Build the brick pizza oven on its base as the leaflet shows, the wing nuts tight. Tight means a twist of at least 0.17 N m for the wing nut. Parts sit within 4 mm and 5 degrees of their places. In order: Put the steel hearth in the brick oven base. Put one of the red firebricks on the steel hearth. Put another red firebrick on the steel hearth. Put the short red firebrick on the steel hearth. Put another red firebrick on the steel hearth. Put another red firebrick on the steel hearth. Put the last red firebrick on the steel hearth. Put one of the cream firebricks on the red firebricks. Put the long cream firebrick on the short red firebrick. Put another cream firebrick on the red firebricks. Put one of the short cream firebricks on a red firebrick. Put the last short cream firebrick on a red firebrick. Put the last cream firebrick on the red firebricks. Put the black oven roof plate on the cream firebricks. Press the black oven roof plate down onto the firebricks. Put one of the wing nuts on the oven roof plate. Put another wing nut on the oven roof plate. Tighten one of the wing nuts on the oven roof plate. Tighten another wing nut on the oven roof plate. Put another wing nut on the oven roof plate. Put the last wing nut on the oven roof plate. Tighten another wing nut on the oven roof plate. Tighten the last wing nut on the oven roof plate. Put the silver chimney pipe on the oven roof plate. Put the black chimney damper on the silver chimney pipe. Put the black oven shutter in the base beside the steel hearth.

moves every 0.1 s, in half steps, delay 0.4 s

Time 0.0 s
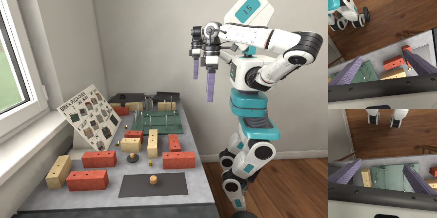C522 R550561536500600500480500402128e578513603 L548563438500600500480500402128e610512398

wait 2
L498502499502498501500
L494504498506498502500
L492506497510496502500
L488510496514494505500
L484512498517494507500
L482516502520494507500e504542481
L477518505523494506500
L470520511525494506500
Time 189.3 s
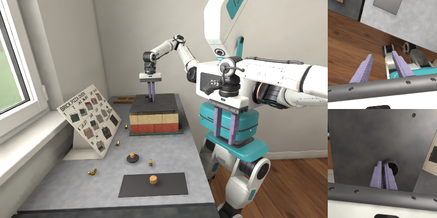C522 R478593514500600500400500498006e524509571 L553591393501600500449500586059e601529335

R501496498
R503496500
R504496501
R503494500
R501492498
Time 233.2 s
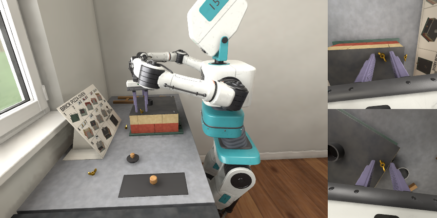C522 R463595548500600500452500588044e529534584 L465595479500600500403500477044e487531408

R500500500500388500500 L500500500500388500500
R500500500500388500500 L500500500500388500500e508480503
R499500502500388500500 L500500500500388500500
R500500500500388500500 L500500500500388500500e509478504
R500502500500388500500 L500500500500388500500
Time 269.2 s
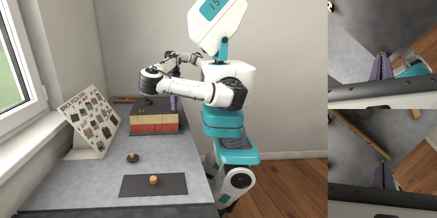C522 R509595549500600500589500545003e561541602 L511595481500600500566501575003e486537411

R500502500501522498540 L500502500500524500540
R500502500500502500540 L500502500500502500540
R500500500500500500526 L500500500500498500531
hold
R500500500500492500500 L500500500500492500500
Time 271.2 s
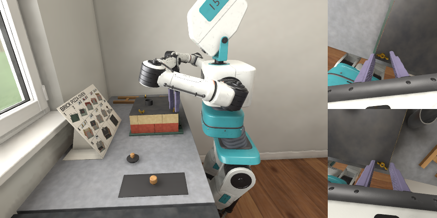C522 R509595550500600500475500597044e561542602 L511595480500600499440501580044e488530409

R500502500500388500500 L500498500500388500500
R501500498500388500500 L500498500500388500500
R500500500500388500500 L500500500500388500500e517466500
R500500500500388500500 L500500500500388500500
R500500500500388500500 L502500501500388500500
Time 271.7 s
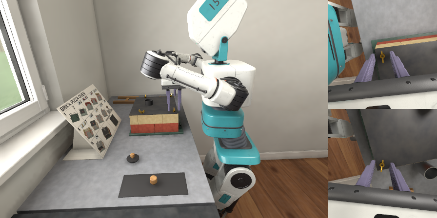C522 R509595549500600500403500524044e561543602 L511595480500600500401500486044e491522408

R500500500501388498500e498500499 L500500500500388500500e523462502
R500500500500388500500 L500500500500388500500
R500500500500386500500 L500500500500388500500
R500500500500386500500 L500500500500388500500e531460505
R500500500500388500500 L500500500502388501500
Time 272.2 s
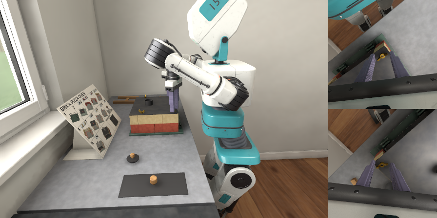C522 R509595549499600500432499426044e561544602 L511595481500600500465500406044e495513409

R500500500500396500460e500498500 L500500500502396501460
R500500500500436500460 L500500500500436500460
R500500500500478500460 L500500500500478500460
hold
R502500501502500501477 L500500500500500500476
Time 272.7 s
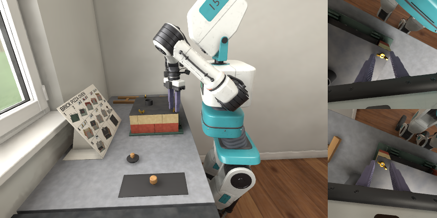C522 R509595549500600499532499405044e560545602 L511595480499600500565500424044e504502410

hold
hold
hold
R500500500500548500500 L501500498500548500500
R500500500498596499500 L501500498500596500500e469532488
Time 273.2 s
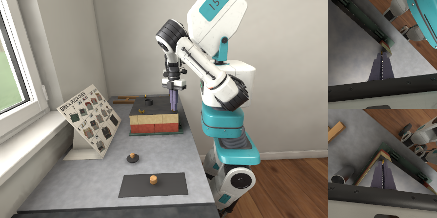C522 R509595549500600500549500413003e560545602 L511595481499600500579500438003e506499411

R500500500498612499500 L501500498500612500500
R501500498500612500500 L501500498498612499500e469538493
R501500498500612500500 L501500498498612499500
R501500498500612500500 L501500498500612500500e475538494
R501500498500612500500 L501500498500612500500
R501500498500612500500e501490498 L501500498498612499500
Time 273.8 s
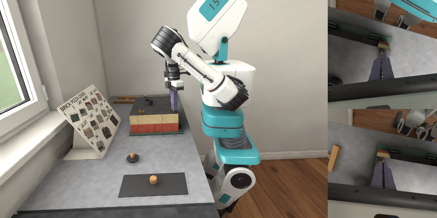C522 R509595550500600499495499400003e561545602 L511595481499600501532501405003e501505409

R500500497500612500500 L501500498498612499500
R500500497499614502500 L501500498498612499500e484532501
R500500497499614502500 L501500498498612499500
R500500497500612500500 L501500498498612499500e486530502
R500500497500612500500 L501500498498612499500
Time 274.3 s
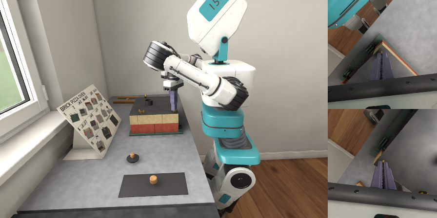C522 R509595550500600500410500457003e561543602 L511596481500600500433500426003e494516408

R500500497499612502500 L501500498498614499500
R498500499500612500500e503492500 L501500498498614499500e491526506
R497500498500612500500 L501500498500612500500
R497500498502614501500 L501500498499612502500
R498500499502614501500 L501500498499612502500e493524507
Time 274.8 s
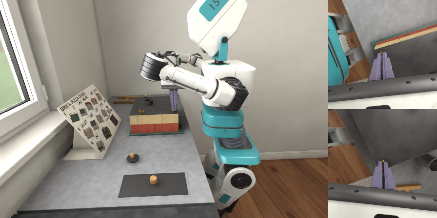C522 R509595550500600500419500559003e561543602 L511596481500600500403500524003e490525408

R498500499500612500500 L501500498500612500500
R498500499500612500500 L501500498500614500500
R497500500502612501500 L500500500500614500500e497518505
R497500500502612501500e503490500 L500500500499612502500
R497500500500614500500 L500500500499612502500
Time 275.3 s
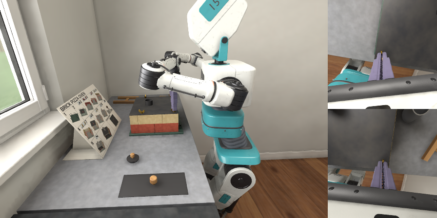C522 R509595549500600500514500599003e561542602 L511596481500600500475500597003e487533409

R497500500502614501500 L500500500500612500500
R499500502502612501500 L500500500500612500500
R500500500500604500540 L500500500500606500540
R500500500500566500540 L500500500500566500540
R500500500500522500540 L500500500500522500540
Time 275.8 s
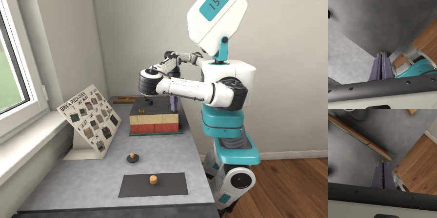C522 R509595549501600500593500535003e561540602 L511596481499600500573501568003e486539411

R500500500500502500540 L500500500500502500540
R500500500501500498540 L500500500500500500535
R500500500500500500526
hold
hold
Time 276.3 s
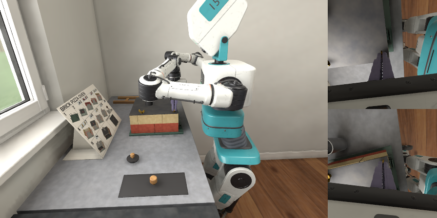C522 R509595549500600499594500465003e562541602 L511596481499600500600501503009e485544412

R500500500500492500500 L500500500500492500500
R500500500500454500500e498494499 L500500500500454500500e503484495
R500500500500414500500 L500500500500414500500
R500500500500398500500 L500500500500396500500
R500502500500394500500 L500500500500394500500
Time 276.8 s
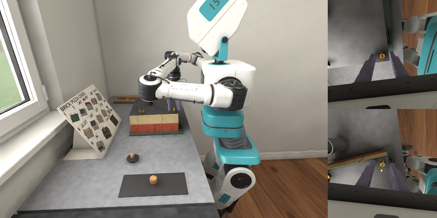C522 R509595549500600499594500465044e562541602 L511596481499600500600501502044e485544412

R499500502500394500500 L500500500500394500500e503478492
R500500500500394500500 L500500500500394500500
R500500500500394500500e500498500 L500500500500394500500
R500500500500392500500 L500500500500392500500
R500500500499392502500 L500500500500392500500e506474495
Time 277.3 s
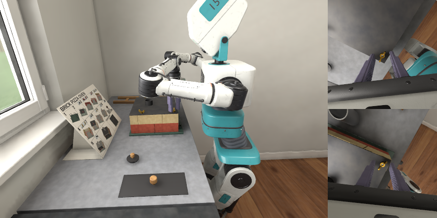C522 R509596549500600500593500538044e561541602 L511596481500600500572501570044e486539411

R500500500499394502500 L500498500500394500500
R500500500500394500500 L500498500500394500500
R500500500500402500460 L500500500500402500460e508474496
R500500500500438500460 L501502498500440500460
R502500501500478500460 L500500500500478500460
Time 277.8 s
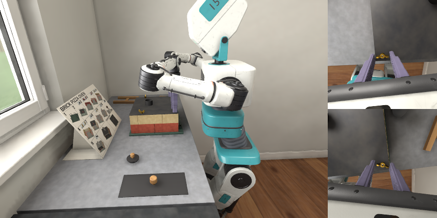C522 R509596549500600500516500599044e561542602 L511596480500600499478501598044e487533410

R500500500500498500460
R500500500500502500479
L500500500500502500475
hold
hold
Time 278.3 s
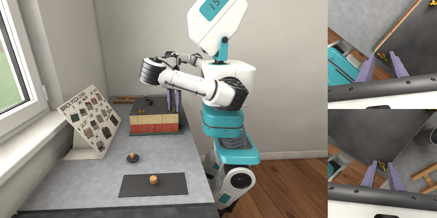C522 R509596549500600500450500587020e561543602 L511596480500600500421500562044e488528409

R500500500500504500500 L501500498500504500500
R500500500500530500500 L501500498500528500500
R500500500500558500500e501492498 L501500498500556500500
R500500500500568500500 L501500498500568500500
R500500500500570500500 L501500498500570500500
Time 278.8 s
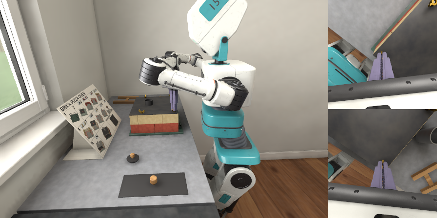C522 R509596549500600500451500587003e561543602 L511596481500600500422500562003e488528409

R500500500500570500500 L501500498500570500500
R500500500500570500500 L501500498500570500500e498512503
R500500500500572500500 L501500498498570499500
R500500500500570500500 L501500498498570499500
R500500500500562500500 L501500498500564500500
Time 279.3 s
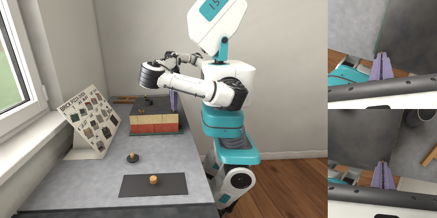C522 R509596550500600500498500600003e561542602 L511596481500600500459500591003e487532409

R500500500500556500500e503492500 L501500498500556500500
R501500498500552500500 L501500498500552500500
R500500497500552500500 L501500498500552500500
R500500497500552500500 L501500498499552502500e499504504
R500500497500552500500 L501500498499552502500
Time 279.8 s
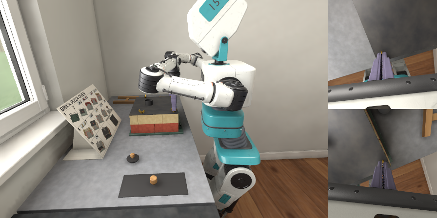C522 R509596550500600500558500581003e561542602 L511596481500600500521500598003e486536410

R498500499500552500500 L501500498500554500500
R500500497500550500500 L501500498500550500500
R500500497500534500500 L501500498500532500500
hold
hold
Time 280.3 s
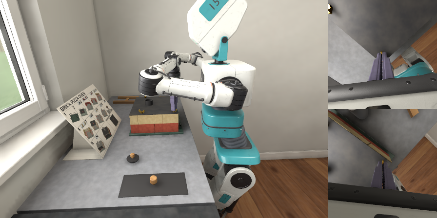C522 R509596550500600500589500546003e561541602 L511596481500600500563500578003e486539411

R500500500500500500500
hold
hold
hold
R501500498500502500517 L501500498499504502517
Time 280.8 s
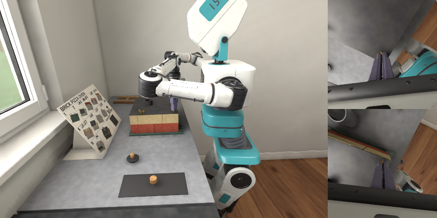C522 R509596550501600500597499525003e561541602 L511596481500600500578500562003e485540411

hold
hold
hold
hold
R499500502
hold
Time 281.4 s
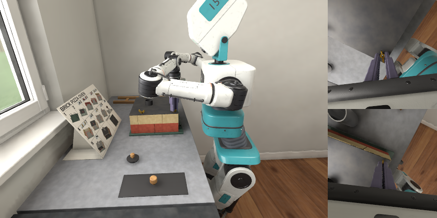C522 R509596549501600500597499525013e561541602 L511596480499600500579501561020e485540411

hold
R497490500500502500500 L498488499
R493478503500506500540 L495476494500498500500
R479468509500512500540 L485468480500494500500e504476473
R460464518500520500540 L475466463500488497500e509460450
R438468529500530500540 L462474443501480498500e510470426
R418476540500538500531 L452488429500474500500
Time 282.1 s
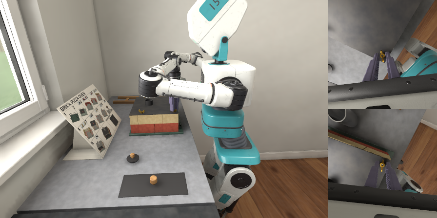C522 R509595550501600500597499524020e561541602 L511595480499600500580501560020e486540411

R408492547502544501500 L451508427500474500500
R404510550502546501500 L457520436500478500500
R404528550502546501500 L471520455498484499500
R408542547502544501500e450502477 L482514473497490500500
R421546540502538504500e461500480 L492508487
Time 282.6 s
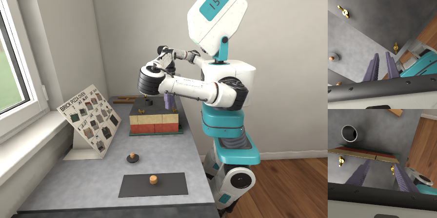C522 R496586556501600499600499501074e554537599 L503588468500600500570500571020e488534396

R439542531502530504500e465508483 L498504496
R462532520500518503500e478510489 L500500500500500500500
R478524511500510503500
hold
R497504500
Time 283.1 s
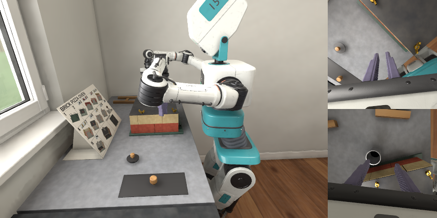C522 R471594569501600499592499461074e541536593 L496592457500600500560500580020e490538384

hold
hold
R500510500
R502520501
R502534501
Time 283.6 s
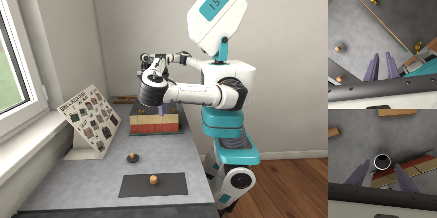C522 R465599571500600500588500452074e537538591 L496592457500600500560500580020e490538384

R500544500
R500544500
R500538500
R500524500
R500514500
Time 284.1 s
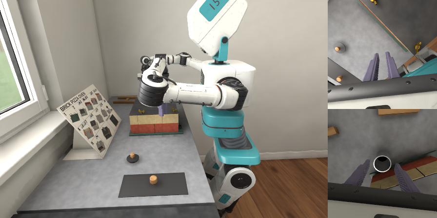C522 R465605571500600500588500452074e538539592 L496592457500600500560500580020e490538384

hold
hold
R500500500500500500460
R500500500500500500460
R500500500500500500460
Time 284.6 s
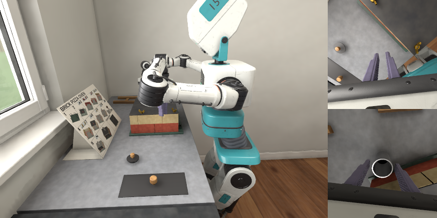C522 R465612571500600500588500452074e537543592 L496592457500600500560500580020e490538384

R500500500500500500460
R500500500500500500460
R500500500500500500490
R500500500500500500490
R500500500500500500490
hold
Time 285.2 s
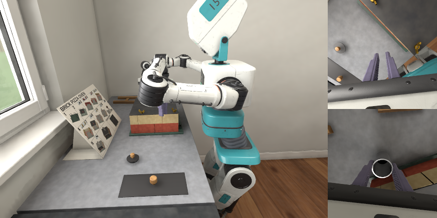C522 R465612571500600500588500452054e537543592 L496592457500600500560500580020e490538384

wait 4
R500486500
R500470500
R498442499
R500420500
R501400496502498501500
R502390490502496501500
R507390473502490501500e495450482
R508398457503482502500
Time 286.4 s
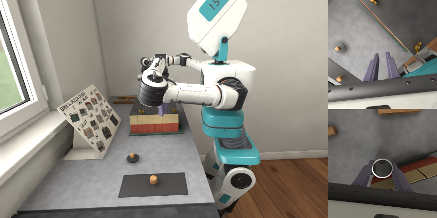C522 R465603571500600500588500452054e538541592 L495592457500600500560500580020e490538384

R512408438504476505500
R514416424504470508500
R517424417504466508500e498452474
R519434411503464507500e500450473
R518458405501464508500e497464476
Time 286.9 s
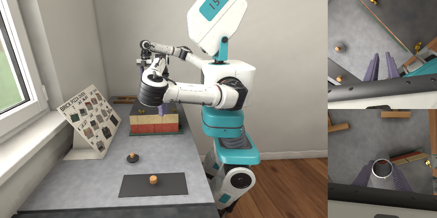C522 R467575564498600502592503461054e537529588 L496592457500600500560500580020e490538384

R519484401500462510500
R520512399500460510500
R520530399500460510500 L500500500
R518540412499466509500
R514538429498472506500
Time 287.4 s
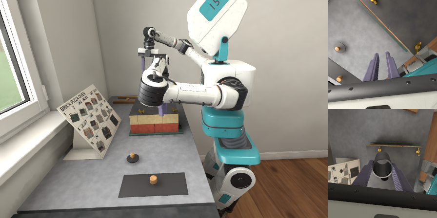C522 R472559540488599503599512494054e536517582 L496592457500600500560500580020e490538384

R509530453498482503500
R504520473499490502500
R502510490
hold
hold
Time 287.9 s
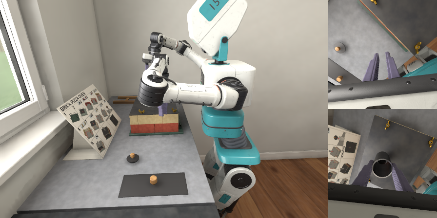C522 R477567516480598498595520526054e532518578 L496592457500600500560500580020e490538384

hold
R500500500
R499504502
R499506502
R500506500499500502500
R500506500
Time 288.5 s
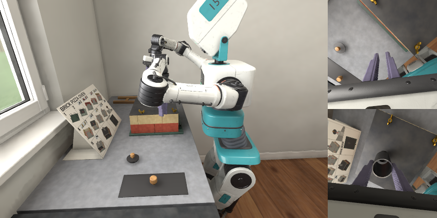C522 R477569514480598497594520528054e530519578 L496592457500600500560500580020e490538384

R500506500
R500506500
R500504500
R499504502
R497502500
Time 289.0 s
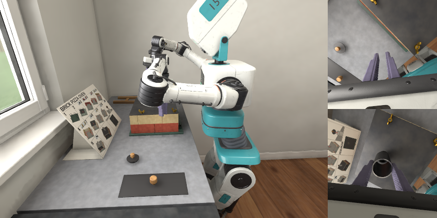C522 R477571514479598497594521528054e531520578 L496592457500600500560500580020e490538384

R494500498
R494498498
R493498500500500497500
R493500500502500494500
R491502499501500491500
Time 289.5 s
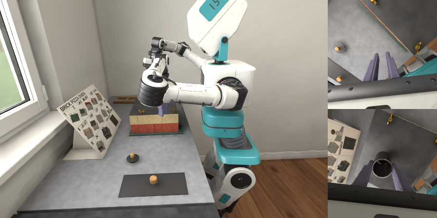C522 R476572514479598497594521528054e530520579 L496592457500600500560500580020e490538384

R492502497501500491500
R493500500500500493500
R493500500500500493500
R493500500501500491500
R492500497501500491500
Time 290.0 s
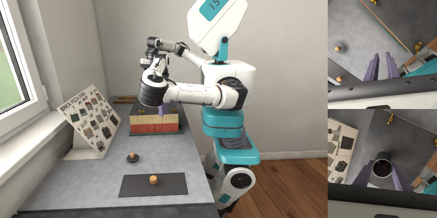C522 R474573514486599498595514528054e528520576 L496592457500600500560500580020e490538384

R492500497501500491500
R493500500501500491500
R496502499
R497504500
R500504500500500500500
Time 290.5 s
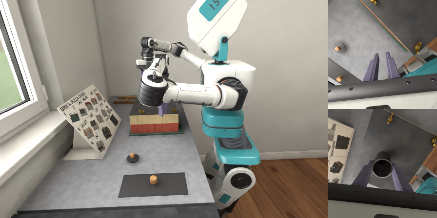C522 R473573514496600499596504528054e523520572 L496592457500600500560500580020e490538384

R500504500
R500504500
hold
hold
R500506500
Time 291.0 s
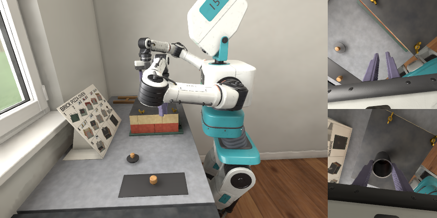C522 R472574514499600499596501528054e522521569 L496592457500600500560500580020e490538384

R500514500
R500522500
R500522500
R500516500
R500508500500500500516
hold
